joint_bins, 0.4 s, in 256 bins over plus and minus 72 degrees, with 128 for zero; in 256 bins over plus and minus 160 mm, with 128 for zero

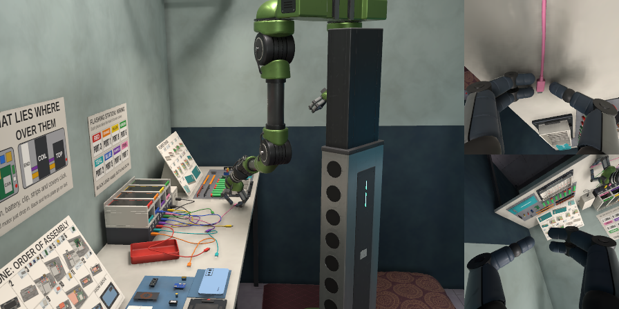R joints 56 3 131 27 -95 -136, 420 -454 392, 57 46 -68, -40 88 26, 19, tips 0 -19 130, 12 17 131, -12 18 130. L joints -26 -7 81 -38 -39 -108, 461 71 3, 15 -17 -97, 94 34 9, 20, tips 0 20 130, 12 -18 130, -12 -18 131. Torso joints 776. Base. Camera -1059 1514 735, 71 -67 -23, -69 -72 -3

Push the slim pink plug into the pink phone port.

128 128 128 128 128 128 39 128 128 128 128 128 128 128 128 128 128 128 128 128 128 128 10 128 123 128 128 133 128 128 133 128 128 128 128 128
